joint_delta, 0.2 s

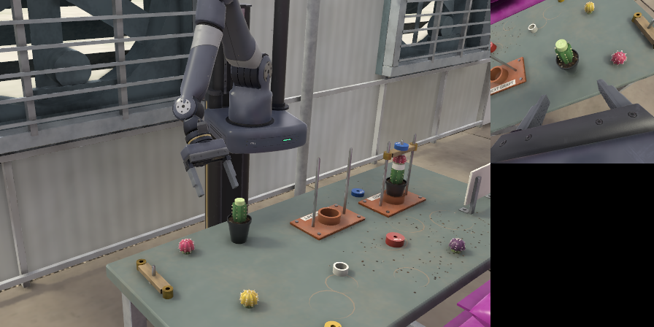R joints 46 48 102 83 36 47, 477 -250 100, 66 15 -74, 23 -97 0, 90. Torso joints 528. Camera 1603 -618 646, -86 34 -38, 36 93 3

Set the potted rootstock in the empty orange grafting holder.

R483507484500493518500
